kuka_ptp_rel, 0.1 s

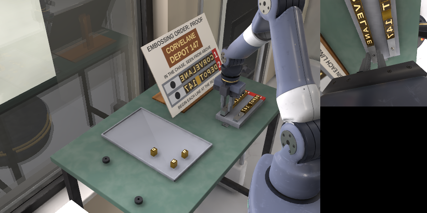R joints 54 42 96 0 43 -123, 308 -347 48, 0 0 -100, -93 36 0, 19. Torso joints 551. Base. Camera 212 780 874, 25 -76 -60, -95 -30 -2

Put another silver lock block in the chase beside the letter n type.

PTP_REL {A1 -0.02, A2 0.18, A3 -0.08, A4 0.00, A5 -0.10, A6 0.02}
GRIP(9.6)
